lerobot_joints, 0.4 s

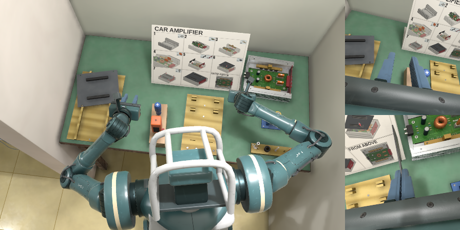R joints 46 62 -64 116 -147 75 74, 491 -309 134, 55 -17 -82, -29 -96 1, 1. L joints 29 39 -26 139 -152 88 36, 462 163 293, 78 -22 -58, -27 -96 1, 30. Torso joints 466. Base. Camera -103 48 1539, 35 -3 -93, -13 -99 -2
{"right_j1.pos": 46.4, "right_j2.pos": 61.6, "right_j3.pos": -64.1, "right_j4.pos": 116.5, "right_j5.pos": -147.0, "right_j6.pos": 75.0, "right_j7.pos": 73.5, "right_grip.pos": 1, "left_j1.pos": 28.9, "left_j2.pos": 38.6, "left_j3.pos": -26.3, "left_j4.pos": 139.0, "left_j5.pos": -151.9, "left_j6.pos": 88.3, "left_j7.pos": 36.2, "left_grip.pos": 27, "t1.pos": 466.0, "forward.pos": 0.0, "left.pos": 0.0, "turn_left.pos": 0.0}

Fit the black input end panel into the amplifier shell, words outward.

{"right_j1.pos": 49.6, "right_j2.pos": 58.4, "right_j3.pos": -62.2, "right_j4.pos": 97.3, "right_j5.pos": -141.3, "right_j6.pos": 65.4, "right_j7.pos": 60.9, "right_grip.pos": 0, "left_j1.pos": 28.9, "left_j2.pos": 38.6, "left_j3.pos": -26.3, "left_j4.pos": 139.0, "left_j5.pos": -151.9, "left_j6.pos": 88.2, "left_j7.pos": 36.2, "left_grip.pos": 27, "t1.pos": 466.0, "forward.pos": 0.0, "left.pos": 0.0, "turn_left.pos": 0.0}
